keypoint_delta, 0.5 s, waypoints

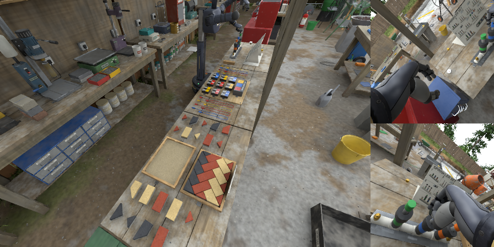R 728 714 2406, 26 96 -8, 81 -26 -53, 0, tips 21 44 80, 17 48 124, 6 43 75, -10 40 67, -22 38 60. L 864 533 2812, 0 100 0, -68 0 73, 34, tips 15 -22 124, 24 -71 125, 6 -71 125, -10 -40 66, -21 -39 59. Base. Camera 959, -4 72 69, 100 5 0

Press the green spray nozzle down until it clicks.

R522516541502499505503499507t500500500i500500500m500500500r500500500l500500501 L499500500498500503504500496t500500500i500500500r500500500l500500499 B500500500
